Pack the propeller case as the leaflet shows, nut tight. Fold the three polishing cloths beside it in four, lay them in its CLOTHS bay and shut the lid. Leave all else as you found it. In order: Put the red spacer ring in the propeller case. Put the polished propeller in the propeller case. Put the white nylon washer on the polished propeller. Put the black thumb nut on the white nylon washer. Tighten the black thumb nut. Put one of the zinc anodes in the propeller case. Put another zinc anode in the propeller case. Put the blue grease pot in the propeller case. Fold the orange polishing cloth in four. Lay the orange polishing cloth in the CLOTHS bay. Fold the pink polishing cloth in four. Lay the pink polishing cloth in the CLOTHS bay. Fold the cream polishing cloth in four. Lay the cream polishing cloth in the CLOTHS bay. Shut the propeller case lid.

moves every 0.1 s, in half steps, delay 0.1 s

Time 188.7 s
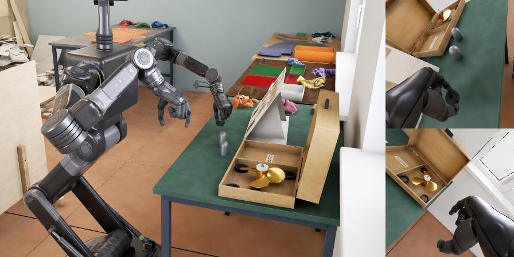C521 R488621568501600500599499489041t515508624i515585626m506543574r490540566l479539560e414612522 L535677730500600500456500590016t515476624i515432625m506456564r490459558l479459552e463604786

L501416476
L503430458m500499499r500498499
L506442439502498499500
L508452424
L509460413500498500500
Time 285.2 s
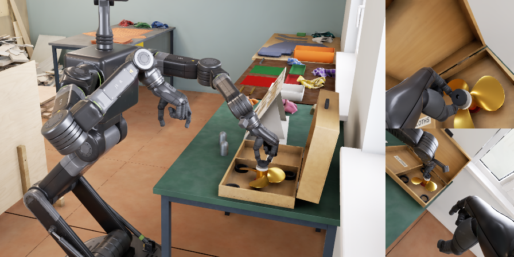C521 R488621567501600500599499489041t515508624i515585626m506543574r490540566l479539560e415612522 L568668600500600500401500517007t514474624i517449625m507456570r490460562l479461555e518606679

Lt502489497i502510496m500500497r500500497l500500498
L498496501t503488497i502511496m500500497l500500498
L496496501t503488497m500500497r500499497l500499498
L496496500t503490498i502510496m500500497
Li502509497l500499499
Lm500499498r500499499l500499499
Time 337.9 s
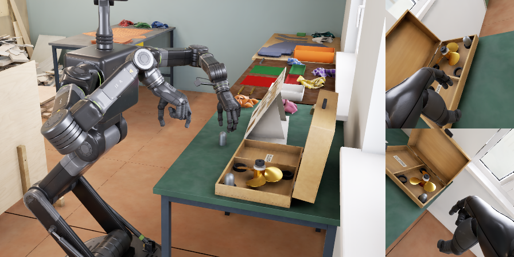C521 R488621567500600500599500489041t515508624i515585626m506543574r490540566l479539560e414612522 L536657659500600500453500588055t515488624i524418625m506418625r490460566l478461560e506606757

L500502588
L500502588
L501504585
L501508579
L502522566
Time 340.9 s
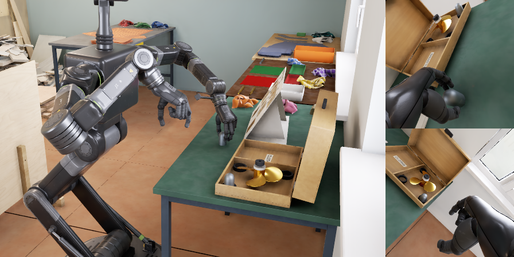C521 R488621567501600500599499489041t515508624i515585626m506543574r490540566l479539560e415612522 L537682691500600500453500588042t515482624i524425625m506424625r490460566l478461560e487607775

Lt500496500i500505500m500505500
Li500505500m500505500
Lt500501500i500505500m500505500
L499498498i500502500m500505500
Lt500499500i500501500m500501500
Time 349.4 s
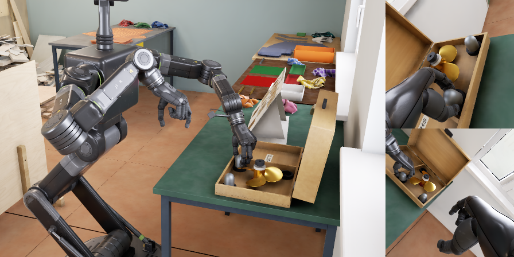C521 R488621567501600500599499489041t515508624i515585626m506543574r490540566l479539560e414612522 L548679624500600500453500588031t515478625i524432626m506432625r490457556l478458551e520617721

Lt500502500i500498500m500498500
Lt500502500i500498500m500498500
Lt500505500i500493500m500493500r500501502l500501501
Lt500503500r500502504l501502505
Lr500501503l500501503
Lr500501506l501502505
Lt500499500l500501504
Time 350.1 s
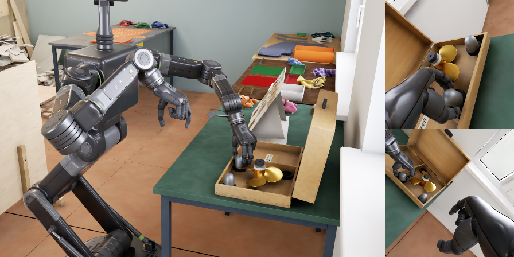C521 R488621567500600500599500489041t515508624i515585626m506543574r490540566l479539560e414612522 L548679624500600500453500588043t515483625i524424626m506425625r490459560l478460554e520617721

Lr500501505
Lr500500502
Lr500500502l501500502
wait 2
L498484501
L498464501
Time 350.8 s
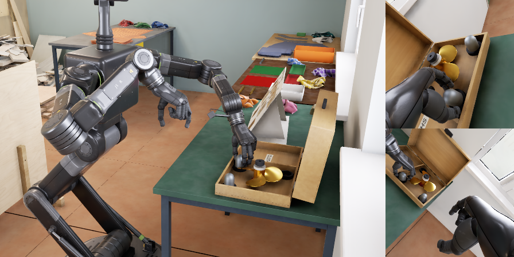C521 R488621567500600500599500489041t515508624i515585626m506543574r490540566l479539560e414612522 L548679624500600500453500588043t515482625i524424626m506424625r490460566l479461560e520617721

L499436503
L498418505
L497408508499496498500
L496406512500494500500e503454512
L497408520500492500500e500450517
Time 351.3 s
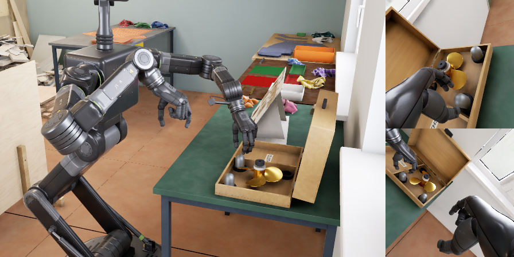C521 R488621567500600500599500489041t515508624i515585626m506543574r490540566l479539560e414612522 L548666624500600500453500588043t515482625i524424626m506424625r490459566l479461560e521611723

L496410527500490500500
L495412532500486500500
L494410535500484500500
L494410535500486500500
L492410535500486500500
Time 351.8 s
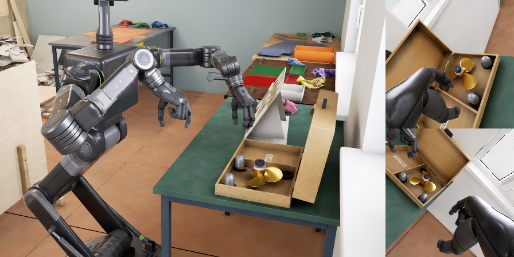C521 R488621567500600500599500489041t515508624i515585626m506543574r490540566l479539560e414612522 L547641631501600500443500582043t515482625i524424626m506424625r490459566l479461560e520600729

L492412535501486502500e490452519
L492412535501484502500
L494410535500484500500
L494412535500484500500
L494418535500486500500
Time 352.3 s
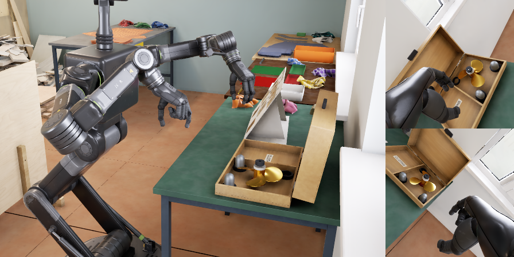C521 R488621567500600500599500489041t515508624i515585626m506543574r490540566l479539560e414612522 L546619639500600500433500574043t515482625i524424626m506424625r490459566l479461560e518589734

L495424530500488500500
L495438526502490499500
L497452519502492499500
L496470512
L498486505500498500500
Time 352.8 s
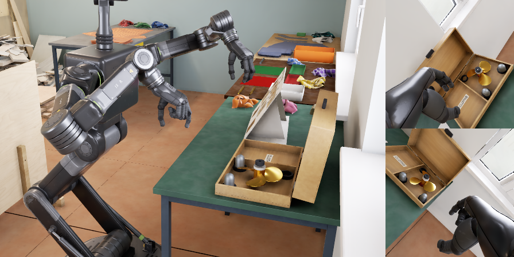C521 R488621567500600500599500489041t515508624i515585626m506543574r490540566l479539560e414612522 L545602646501600500426501567043t515482625i524424626m506424625r490459566l479461560e516582736

hold
hold
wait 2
L498500501
hold
hold
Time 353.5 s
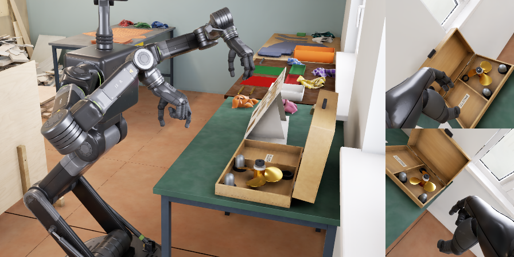C521 R488621567500600500599500489041t515508624i515585626m506543574r490540566l479539560e414612522 L545601646501600500425500566043t515482625i524424626m506424625r490459566l479461560e515581736

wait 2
B500504500
B501510499
B501517499
B502523499
B502529499
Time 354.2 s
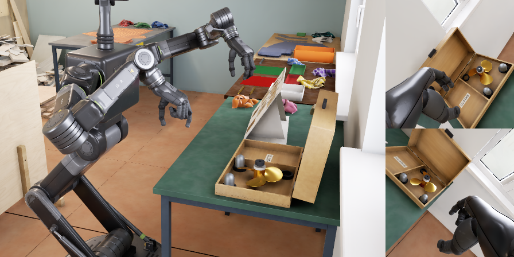C521 R489621570501600500599499488041t515508624i515585626m506543574r490540566l479539560e416612525 L546601648501600500425500566043t515482625i524424626m506424625r490459566l479461560e517581739

B503534498
B503540497
B504545497
B504551497
B504555497
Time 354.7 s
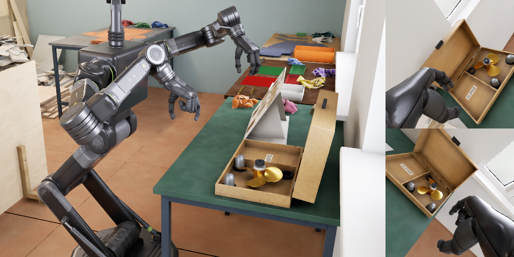C521 R496621586501600500599499488041t515508624i515585626m506543574r490540566l479539560e423612542 L554601665501600500426500567043t515482625i524424626m506424625r490459566l479461560e526581755

B505560497
B505563496
B505567496
B505569496
B506570496
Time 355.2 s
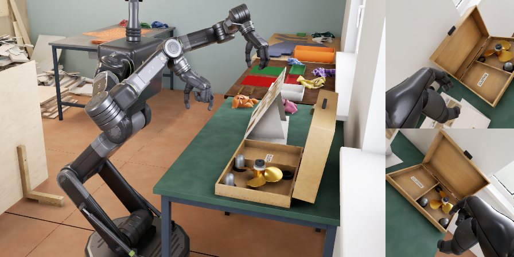C521 R509621614500600500599500487041t515508624i515585626m506543574r490540566l479539560e434612571 L568601692501600500427500568043t515482625i524424626m506424625r490459566l479461560e540581782

B506571496
B506574496
B506574496
B506574496
B506573496
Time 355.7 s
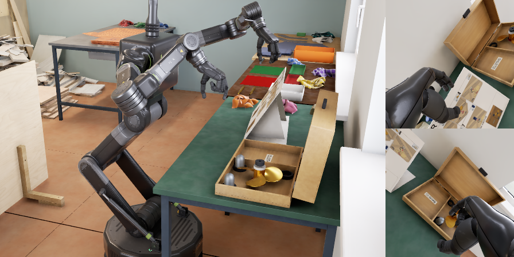C521 R524621647500600500599500485041t515508624i515585626m506543574r490540566l479539560e449612605 L584601724501600500428500569043t515482625i524424626m506424625r490459566l479461560e558581815

B506571496
B506570496
B505567496
B505565496
B505561496
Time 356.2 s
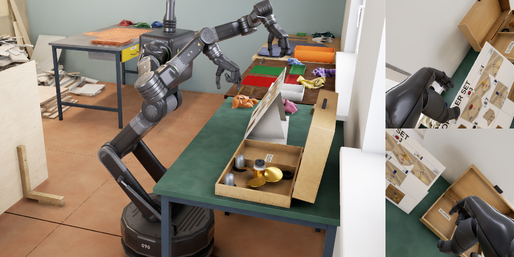C521 R540621680500600500599500484041t515508624i515585626m506543574r490540566l479539560e464612638 L601601756501600500429500570043t515482625i524424626m506424625r490459566l479461560e576581846

B505558496
B504554497
B504549497
B503543498
B503538498
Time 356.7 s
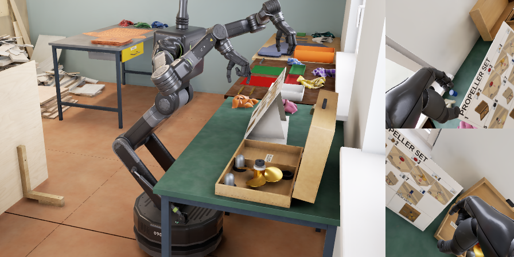C521 R553621705500600500598500482041t515508624i515585626m506543574r490540566l479539560e476612664 L615601780501600500430500571043t515482625i524424626m506424625r490459566l479461560e591581871

B502532498
B502527498
B502520499
B501514500
B500507500
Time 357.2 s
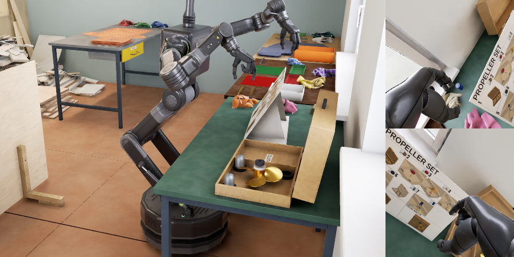C521 R560621719500600500598500482041t515508624i515585626m506543574r490540566l479539560e483612678 L622601794501600500430501571043t515482625i524424626m506424625r490459566l479461560e599581884

hold
hold
hold
hold
hold
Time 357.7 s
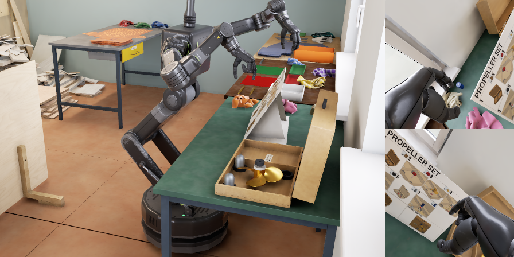C521 R560621720501600500598499482041t515508624i515585626m506543574r490540566l479539560e484612680 L623601794501600500430500571043t515482625i524424626m506424625r490459566l479461560e600581886

L514512499499504496500t500502500i500498500m500498500
L529528493499508492500t500506500i500494500m500494500
L549546487498512490500
L560556483497514488500
L568562482497516486500
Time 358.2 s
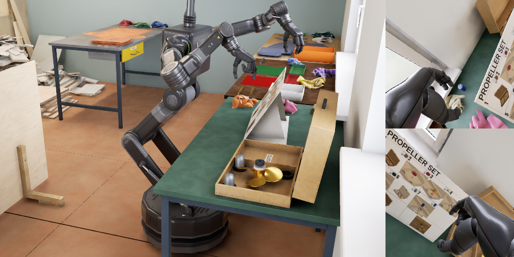C521 R560621720501600500598499482041t515508624i515585626m506543574r490540566l479539560e484612680 L628606793505600499434504575052t515486625i524419626m506420625r490459566l479461560e601584886

L568564482496516484500
L566564482496516484500
L563566479498516484500e506534489
L556570478499514486500
L548574475497512488500
